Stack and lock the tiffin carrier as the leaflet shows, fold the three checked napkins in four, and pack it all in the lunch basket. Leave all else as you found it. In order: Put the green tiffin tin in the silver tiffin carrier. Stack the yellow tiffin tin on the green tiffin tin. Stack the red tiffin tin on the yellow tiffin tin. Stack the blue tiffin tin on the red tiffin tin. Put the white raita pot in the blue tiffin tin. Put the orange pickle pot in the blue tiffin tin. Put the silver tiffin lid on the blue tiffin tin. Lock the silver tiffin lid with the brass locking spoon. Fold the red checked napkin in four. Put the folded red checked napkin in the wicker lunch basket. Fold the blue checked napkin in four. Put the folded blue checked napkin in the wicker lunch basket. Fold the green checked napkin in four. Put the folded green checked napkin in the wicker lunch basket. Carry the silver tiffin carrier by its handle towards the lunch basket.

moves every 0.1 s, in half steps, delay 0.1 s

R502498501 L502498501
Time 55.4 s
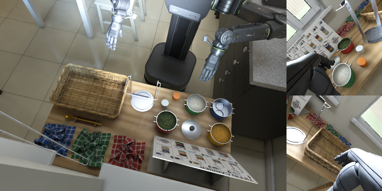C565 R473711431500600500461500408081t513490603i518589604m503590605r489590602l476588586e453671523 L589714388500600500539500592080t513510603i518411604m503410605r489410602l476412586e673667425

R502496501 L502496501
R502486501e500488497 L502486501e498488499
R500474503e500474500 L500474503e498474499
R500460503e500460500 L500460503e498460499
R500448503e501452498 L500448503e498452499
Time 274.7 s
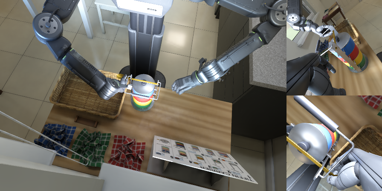C565 R486706371529527592497596473004t513531604i519548606m506546605r491536547l482535543e421633376 L551705356500600500599500513025t513487605i513434605m506463562r492466556l482467550e626622392

Rr500498503l500498502
R500500503t500497500i501503500m500504500r500499503l501497503
Rt500497501i501503500m499504501r500499505l500499503
Rl500500502
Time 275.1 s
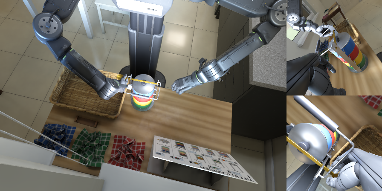C565 R486706371529527592497596473011t513528604i519551606m506551605r492535550l482533545e421633376 L551705356500600500599500513025t513487605i513434605m506463562r492466556l482467550e626622392

R497500503t500498500m500502500r500500503l500500501
Rt500498500i500501500m500502500l500500501
Rt500497500i500503500m500503500r500500502l500500501
Rt500497500m500503500l501500501
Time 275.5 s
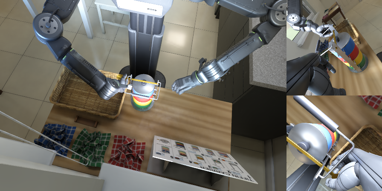C565 R486706371529527592497596473016t513525605i520554606m505554605r492535553l481533547e421633376 L551705356500600500599500513025t513487605i513434605m506463562r492466556l482467550e626622392

Rl501500501
Rr500499501l500500501
Rl500500501
Rt500498500i500502500m500502500l500500501
Rt500497500i500503500m500503500
Rl500500501
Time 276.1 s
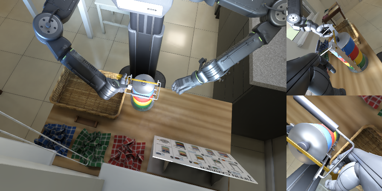C565 R486706371529527592497596473023t512522605i520557606m505557605r492534556l482533549e421633376 L551705356500600500599500513025t513487605i513434605m506463562r492466556l482467550e626622392

hold
Rt500498500i500502500m500502500
Rt500497500i500503500m500503500
hold
hold
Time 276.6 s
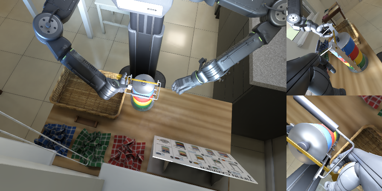C565 R486706371529527592497596473032t512517605i520562606m505562605r492534556l482533550e421633376 L551705356500600500599500513025t513487605i513434605m506463562r492466556l482467550e626622392

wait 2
Rt500498500i500502500m500502500
hold
R499500502
hold
R497500503
R489500507
R477500509
R461500512
